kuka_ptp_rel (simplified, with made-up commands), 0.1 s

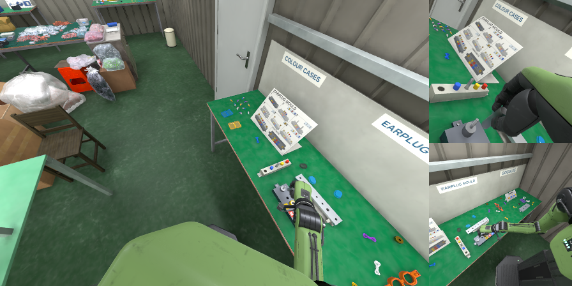R joints -14 13 109 -38 15, 460 -232 144, 34 -3 -94, 94 -8 34, 8, tips 15 36 124, 24 59 125, 6 59 125, -10 42 56. Torso joints 886. Base. Camera 109 29 832, 54 23 -81, 39 -92 0

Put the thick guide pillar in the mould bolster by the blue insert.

PTP_REL {A1 -0.96, A2 0.25, A3 1.13, A4 0.12, A5 0.31}
GRIP(0.0)
SET_base({forward 16.0, left -0.1, turn_left -1.24})
